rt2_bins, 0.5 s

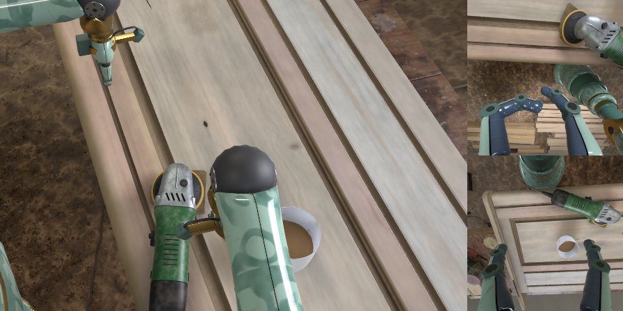R 358 14 381, 0 0 -100, 0 100 0, 83, tips 0 -49 96, 0 49 97. L 297 391 312, 1 -2 -100, -1 -100 2, 0, tips 0 0 96, 0 -7 72. Camera 175 -267 1058, 30 50 -81, 93 -36 12

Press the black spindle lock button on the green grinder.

0 128 128 128 128 128 128 0 128 128 128 128 128 128 170 67 93 108 119 126 255 128 128 128 128 128 128
